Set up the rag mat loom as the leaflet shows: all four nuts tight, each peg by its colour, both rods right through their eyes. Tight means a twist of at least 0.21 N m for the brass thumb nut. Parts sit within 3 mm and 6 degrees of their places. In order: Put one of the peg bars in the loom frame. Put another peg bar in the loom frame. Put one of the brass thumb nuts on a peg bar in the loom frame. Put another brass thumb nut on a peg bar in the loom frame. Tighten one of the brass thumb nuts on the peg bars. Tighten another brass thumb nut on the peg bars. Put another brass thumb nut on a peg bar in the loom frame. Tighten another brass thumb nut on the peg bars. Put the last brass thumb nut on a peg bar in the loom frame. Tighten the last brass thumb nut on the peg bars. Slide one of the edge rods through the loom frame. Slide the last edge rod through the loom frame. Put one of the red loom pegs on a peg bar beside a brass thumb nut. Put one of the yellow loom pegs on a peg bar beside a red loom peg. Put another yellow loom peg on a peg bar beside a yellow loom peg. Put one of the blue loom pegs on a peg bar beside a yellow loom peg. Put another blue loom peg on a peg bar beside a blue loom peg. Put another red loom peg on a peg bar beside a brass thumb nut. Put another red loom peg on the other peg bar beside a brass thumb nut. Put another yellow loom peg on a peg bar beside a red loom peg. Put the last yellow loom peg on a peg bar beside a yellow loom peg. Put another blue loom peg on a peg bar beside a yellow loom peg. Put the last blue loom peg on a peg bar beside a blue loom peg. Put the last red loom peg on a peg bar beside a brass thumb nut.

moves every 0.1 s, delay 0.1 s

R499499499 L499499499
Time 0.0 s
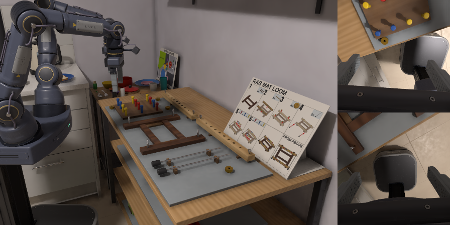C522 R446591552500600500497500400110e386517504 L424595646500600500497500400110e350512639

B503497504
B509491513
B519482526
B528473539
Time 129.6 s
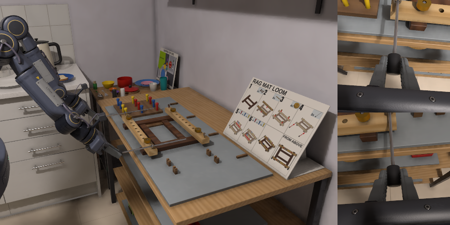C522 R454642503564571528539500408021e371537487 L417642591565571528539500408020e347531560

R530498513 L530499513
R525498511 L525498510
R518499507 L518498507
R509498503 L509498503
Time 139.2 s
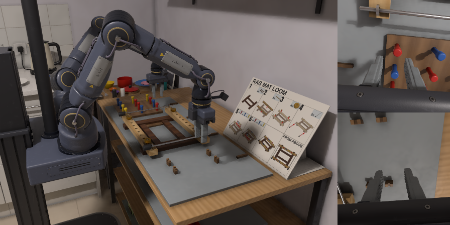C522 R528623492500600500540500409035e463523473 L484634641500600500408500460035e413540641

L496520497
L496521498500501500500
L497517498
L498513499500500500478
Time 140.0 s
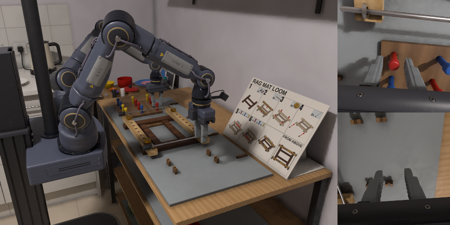C522 R528623492500600500540500409035e463523473 L483645640500600500408500460025e417544643

hold
hold
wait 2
L499488500
L500476499
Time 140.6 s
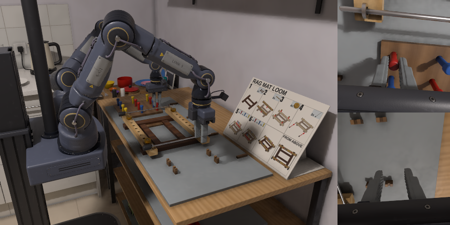C522 R528623492500600500540500409035e463523473 L483645640500600499408499460017e416543642

L502463495
L505457489
L514464474
L522479460
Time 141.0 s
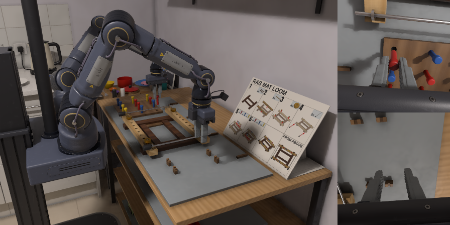C522 R528623492500600500540500409035e463523473 L485629636500600500408500460017e414537638

L528490451
L529497449
L528499449
L528499449e532512479
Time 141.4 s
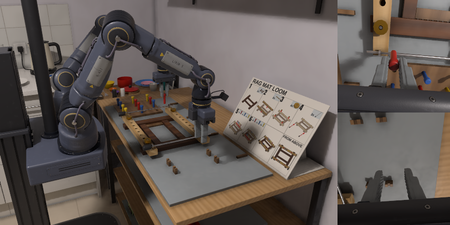C522 R528623492500600500540500409035e463523473 L497625616499600500408499460017e426539629

L529499448
L529500450
L528500449
L528500450
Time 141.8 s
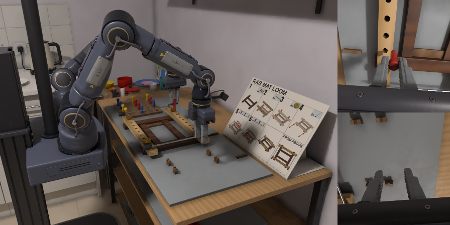C522 R528623492500600500540500409035e463523473 L509625593499600500408499460017e440545616

L528499450
L528499450
L526501453
L522503462
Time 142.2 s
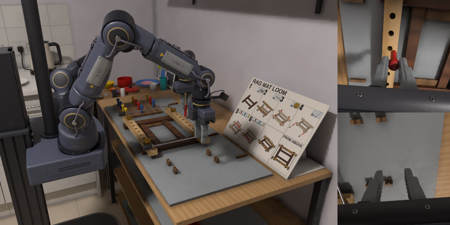C522 R528623492500600500540500409035e463523473 L522625571499600500408499460017e452553599

L515507473
L507509485
L501506495
hold
